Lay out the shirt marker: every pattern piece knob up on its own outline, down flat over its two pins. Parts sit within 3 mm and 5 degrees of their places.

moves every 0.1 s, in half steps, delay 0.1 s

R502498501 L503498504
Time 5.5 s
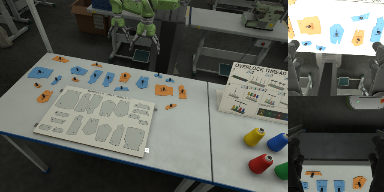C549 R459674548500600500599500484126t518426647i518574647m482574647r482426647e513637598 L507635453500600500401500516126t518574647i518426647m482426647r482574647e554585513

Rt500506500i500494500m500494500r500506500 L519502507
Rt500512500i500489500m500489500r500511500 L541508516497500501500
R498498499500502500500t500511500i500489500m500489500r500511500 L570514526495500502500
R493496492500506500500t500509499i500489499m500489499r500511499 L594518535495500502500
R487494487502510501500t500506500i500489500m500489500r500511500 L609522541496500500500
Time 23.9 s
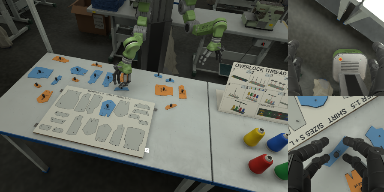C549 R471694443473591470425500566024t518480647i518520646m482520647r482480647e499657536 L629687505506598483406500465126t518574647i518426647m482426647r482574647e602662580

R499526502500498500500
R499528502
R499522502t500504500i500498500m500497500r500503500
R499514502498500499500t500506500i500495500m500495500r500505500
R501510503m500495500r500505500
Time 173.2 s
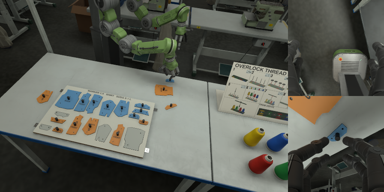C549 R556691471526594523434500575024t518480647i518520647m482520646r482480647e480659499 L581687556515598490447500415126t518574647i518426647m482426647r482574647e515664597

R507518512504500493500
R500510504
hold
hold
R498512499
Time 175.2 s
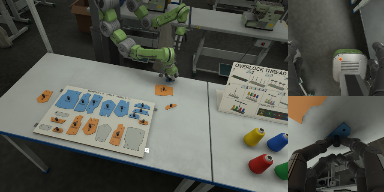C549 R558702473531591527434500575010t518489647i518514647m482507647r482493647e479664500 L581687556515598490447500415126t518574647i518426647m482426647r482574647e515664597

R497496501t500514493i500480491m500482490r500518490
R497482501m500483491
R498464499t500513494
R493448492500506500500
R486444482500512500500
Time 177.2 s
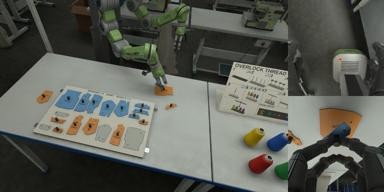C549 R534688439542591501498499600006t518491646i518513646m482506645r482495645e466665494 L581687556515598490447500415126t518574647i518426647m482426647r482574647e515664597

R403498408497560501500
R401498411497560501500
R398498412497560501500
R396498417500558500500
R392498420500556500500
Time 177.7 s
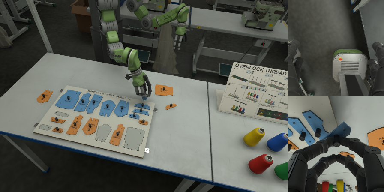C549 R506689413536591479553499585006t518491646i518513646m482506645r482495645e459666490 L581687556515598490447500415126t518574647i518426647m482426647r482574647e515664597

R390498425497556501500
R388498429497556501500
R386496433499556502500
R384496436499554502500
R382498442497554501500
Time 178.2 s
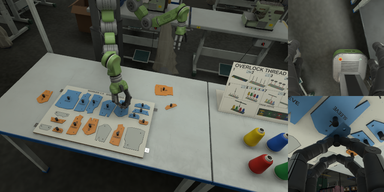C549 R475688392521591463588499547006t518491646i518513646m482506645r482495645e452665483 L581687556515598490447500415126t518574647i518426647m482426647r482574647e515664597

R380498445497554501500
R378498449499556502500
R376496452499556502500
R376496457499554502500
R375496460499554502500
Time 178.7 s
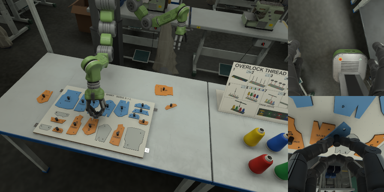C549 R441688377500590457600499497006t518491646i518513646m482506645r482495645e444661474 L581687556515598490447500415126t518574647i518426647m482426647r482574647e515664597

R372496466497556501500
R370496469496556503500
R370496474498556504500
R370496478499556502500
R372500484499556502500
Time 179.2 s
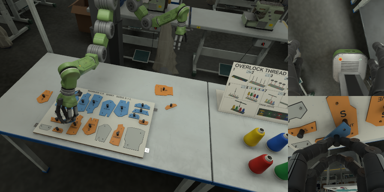C549 R405688368477590463584499446006t518491646i518513646m482506645r482495645e433652462 L581687556515598490447500415126t518574647i518426647m482426647r482574647e515664597

R381504488499552502500
R405514493499542502500
R432524498499530502500
R464526500499518502500
R487518503
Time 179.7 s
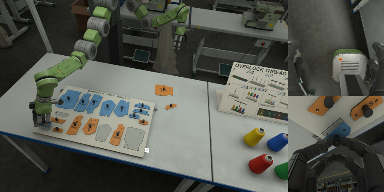C549 R379692365465590474558500419006t518491646i518513646m482506645r482495645e425642455 L581687556515598490447500415126t518574647i518426647m482426647r482574647e515664597

R499508502
R501502503
hold
hold
hold
R501498503499502502500
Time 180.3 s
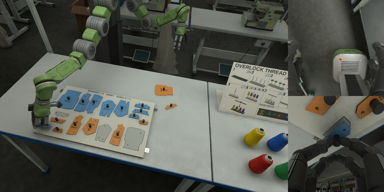C549 R377695365464590475556500417006t518491646i518513646m482506645r482495645e424641454 L581687556515598491447500415126t518574647i518426647m482426647r482574647e515664597

R501500503
R501502503
R501502503
R501506503
R499508502
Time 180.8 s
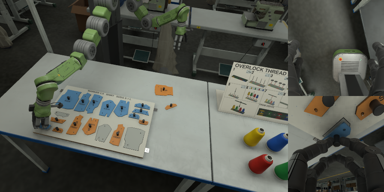C549 R378696365463589475555500417006t518491646i518513646m482506645r482495645e425642454 L581687556515598491447500415126t518574647i518426647m482426647r482574647e515664597

R499506502
R500506504t500509496i500485493m500487494r500512494
R500504504t500503499i500495498m500495498r500504498
Rt500499500i500501500m500501500r500499500
R499498502t500499500m500501500r500499500
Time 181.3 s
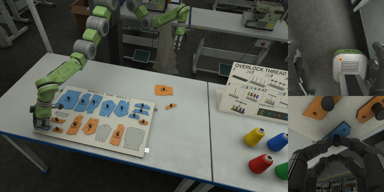C549 R378698365463589475555500417008t518490646i518513646m482506645r482494645e425642454 L581687556515598491447500415126t518574647i518426647m482426647r482574647e515664597

Rt500498500i500502500m500502500r500499500
Rt500498500i500502500m500502500r500498500
Rt500494500i500506500m500507500r500493500
Rt500493500i500507500m500510501r500489501
Rt500494500i500505500m500510501r500489501
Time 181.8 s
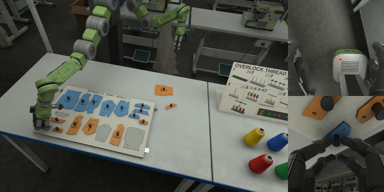C549 R377698365463589475555500417020t518483646i518519646m482513646r482488646e425642454 L581687556515598491447500415126t518574647i518426647m482426647r482574647e515664597

R500498504i500501500
hold
hold
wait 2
R499484502
R500470504
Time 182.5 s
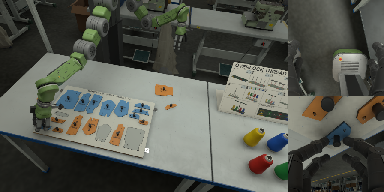C549 R378699365463589475555500417024t518480646i518520646m482520647r482480647e425642454 L581687556515598491447500415126t518574647i518426647m482426647r482574647e515664597

R497458514502500496500
R491456527504500491500
R482466554511500483500
R475482582517502475500
R467494602522502469500
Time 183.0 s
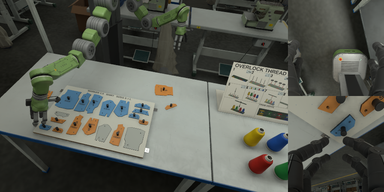C549 R375689373471594480555500417024t518480646i518520646m482520647r482480647e420642458 L581687556515598491447500415126t518574647i518426647m482426647r482574647e515664597

R462502613524500465500
R462504617525500463500
R464502618526500461500
R465502616526500461500
R467502608524502465500
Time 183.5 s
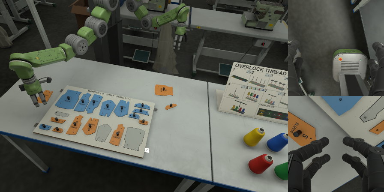C549 R367690401500600499555499417024t518480646i518520646m482520647r482480647e409641465 L581687556515598491447500415126t518574647i518426647m482426647r482574647e515664597

R474510590520502472500
R482520565515500478500
R490522538511500487500
R497518516504500496500
R499510506
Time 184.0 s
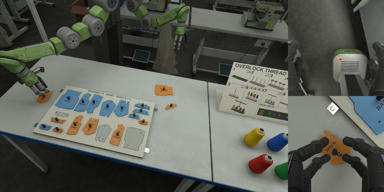C549 R362694422523596515554500416024t518480646i518520646m482520647r482480647e399635470 L580687556515598490447500415126t518574647i518426647m482426647r482574647e515664597

hold
hold
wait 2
R501498503
R503498504
hold
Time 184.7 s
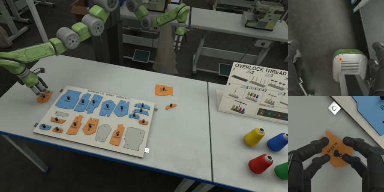C549 R362695422523596515554500416024t518480646i518520646m482520647r482480647e399635470 L581687556515598491447500415126t518574647i518426647m482426647r482574647e515664597

L501500503
hold
hold
R499512502e499494497
R499524502e499500497
R501526503e499512497 Le500498500
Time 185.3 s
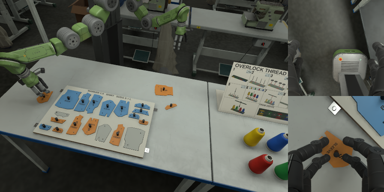C549 R362696422523596515554500416024t518480646i518520646m482520647r482480647e399635470 L581687556515598490447500415126t518574647i518426647m482426647r482574647e515664597

R501522503t500502500i500498500m500497500r500503500
R499514502t500505500i500496500m500495500r500505500
R499508502r500505500
Rt500505500i500496500m500495500r500505500
R501500503t500505500i500496500m500495500r500505500
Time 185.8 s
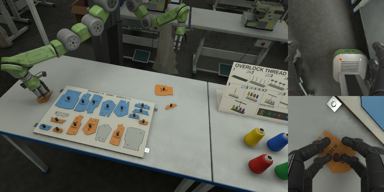C549 R362702422523596515554500416017t518484646i518517646m482516647r482484647e399637470 L581687556515598491447500415126t518574647i518426647m482426647r482574647e515664597

Rt500505500i500496500m500495500r500505500
Rt500505500i500496500m500495500r500505500
Rt500505500i500496500m500500499r500500499
Rt500505500i500496500m500500499r500500499
Rt500504500i500496500
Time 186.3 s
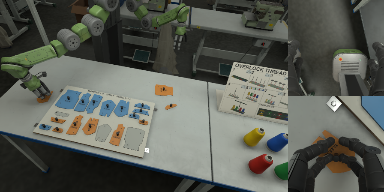C549 R362702422523596515554500416005t518492646i518512646m482513647r482487647e399638470 L581687556515598490447500415126t518574647i518426647m482426647r482574647e515664597

Ri500496500
Ri500495500
Rt500501500i500495500
R501494503t500503499i500496499m500496499r500504499
R501482503t500504498i500496497m500495498r500506498
R502464501500498500500i500496497
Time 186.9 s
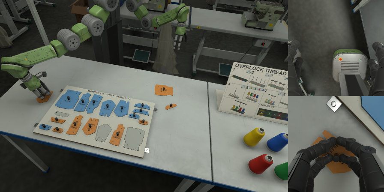C549 R362701422523596515554500416000t518495647i518508647m482513646r482488647e399637470 L581687556515598491447500415126t518574647i518426647m482426647r482574647e515664597

R508448497500492500500t500505498i500495497m500495498r500506498
R516442495500486500500i500495498
R520456492500482500500
R518474491500482500500
R512488495
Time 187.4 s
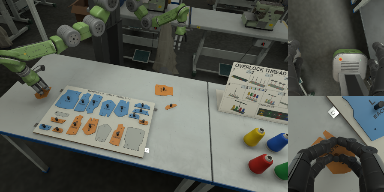C549 R365689420521596517565500424000t518496647i518508646m482512646r482488646e402631469 L581687556515598491447500415126t518574647i518426647m482426647r482574647e515664597

hold
Rt500503498i500495498
hold
hold
R505498498500496500500
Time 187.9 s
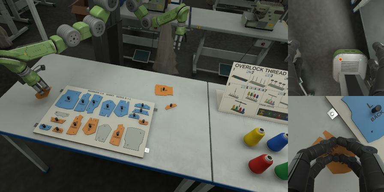C549 R366689420521596518565500424000t518496646i518508646m482512646r482488646e402630468 L581687556515598491447500415126t518574647i518426647m482426647r482574647e515664597

R512498493500488500500t500503499i500496498
R529496483500472500500
R547496472500456500500
R566498461503440499500
R577498453502428501500
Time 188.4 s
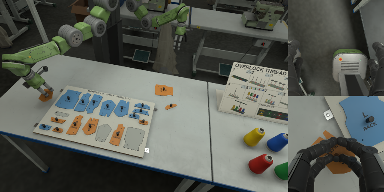C549 R373689415516596523583500444000t518496646i518508646m482512646r482488646e406629465 L581687556515598491447500415126t518574647i518426647m482426647r482574647e515664597

R581498449500424500500
R582498451501424498500e558500468 Le500498500
R580496450500422500500t500502498
R579498452500422500500
R579498452500424500500
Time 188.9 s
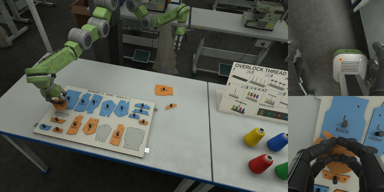C549 R395689400496596529599500514000t518495646i518508646m482512646r482488646e422627456 L581687556515598491447500415126t518574647i518426647m482426647r482574647e515664597

R581498453500424500500
R581498453500424500500
R579496452500424500500t500503499
R578496454500424500500
R578498454497422501500
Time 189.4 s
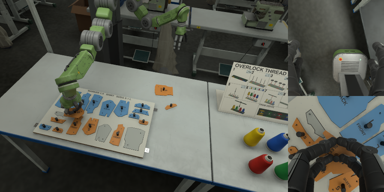C549 R417689386477595520564500577000t518495646i518508646m482512646r482488646e438625451 L581687556515598491447500415126t518574647i518426647m482426647r482574647e515664598

R578498454497424501500
R578498454498424499500
R578496454498422499500i500497499
R577498453497424501500t500502499
R576500455497426501500
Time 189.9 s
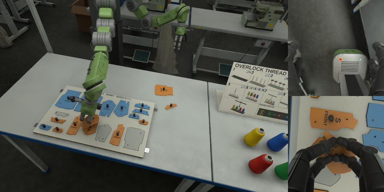C549 R441689370469595496488500599000t518495646i518508646m482512646r482488646e453625450 L581687556515598491447500415126t518574647i518426647m482426647r482574647e515664598

R570506458498430499500
R554518467498444499500
R537526478498460499500
R521526490498478499500
R506520496498492499500
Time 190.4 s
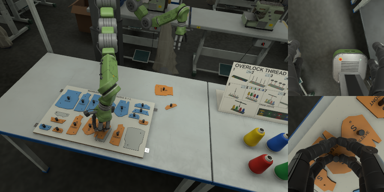C549 R455694362474595482445500584000t518495646i518508646m482512646r482488646e459627449 L581687556515598491447500415126t518574647i518426647m482426647r482574647e514664598

R499510502
hold
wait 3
Rt500503499
hold
R497498505
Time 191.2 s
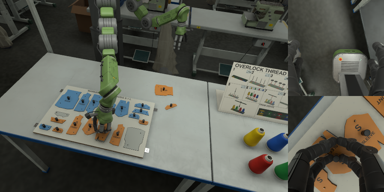C549 R455696361474595482445501583000t518495646i518508646m482512646r482488646e459627449 L581687556515598491447500415126t518574647i518426647m482426647r482574647e514664598

hold
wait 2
R499498502
R499502502498500499500
R498506504
R498508504
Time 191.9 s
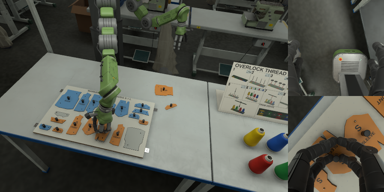C549 R454697361475595481445501583000t518495646i518508646m482512646r482488646e458629449 L581687556515598491447500415126t518574647i518426647m482426647r482574647e514664598

R499506502
R501504503t500502499r500505498
R500502504t500497500i500501499m500498499r500502499
Rt500489500i500508500m500503500r500496500
R498498504t500484500i500513500m500507500r500493500
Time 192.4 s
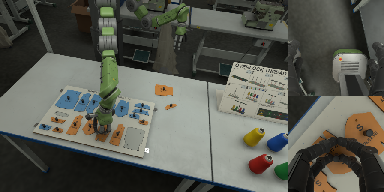C549 R454699361475595481445502583000t518495646i518508646m482512646r482488646e458629449 L581687556515598491447500415126t518574647i518426647m482426647r482574647e514664598

Ri500512501m500507500r500492500
Ri500507501
Rr500497500
hold
Rt500501500
Rt500501501i500499500
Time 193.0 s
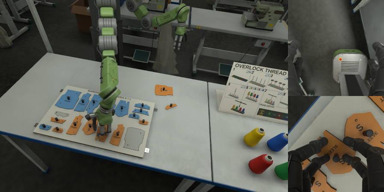C549 R454699361475595481445502583025t518480647i518520647m482520646r482480646e458629449 L581687556515598491447500415126t518574647i518426647m482426647r482574647e514664598

hold
R500496504
R500484504
R500470504
R508458511501500498500
R520454523504502496500
R543464544506506492500
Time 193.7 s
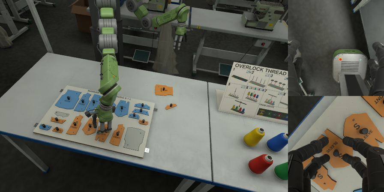C549 R456693363476595482445502583024t518480647i518520647m482520646r482480646e458628450 L581687556515598491447500415126t518574647i518426647m482426647r482574647e514664598

R564480565509508487500
R583494581511510483500
R594498591512512481500
R598502595514512480500
R598502595514512480500
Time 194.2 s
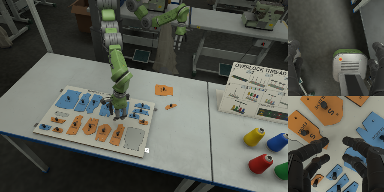C549 R479689385490599493454502589024t518480647i518520647m482520646r482480646e464633464 L581687556515598491447500415126t518574647i518426647m482426647r482574647e515664598

R598502595512512479500
R598502595511512477500
R598500595511512477500
R598496595511512478500
R598496595511512478500
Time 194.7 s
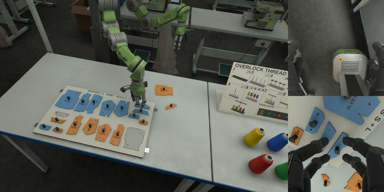C549 R504689408507600501463502593024t518480647i518520647m482520646r482480646e467639475 L581687556515598491447500415126t518574647i518426647m482426647r482574647e514664598

R598496595511512477500
R597496597510512476500
R598498595509510478500
R594502593509510478500
R590504589507510477500
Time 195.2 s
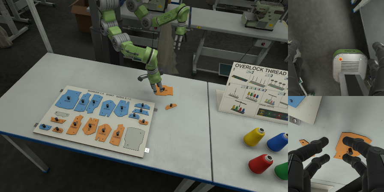C549 R534689436530595507474501597024t518480647i518520647m482520646r482480646e471650491 L581687556515598491447500415126t518574647i518426647m482426647r482574647e514664598

R572516571505510480500
R551524550504506487500
R528524529504502493500
R510518512502502496500
R501510503
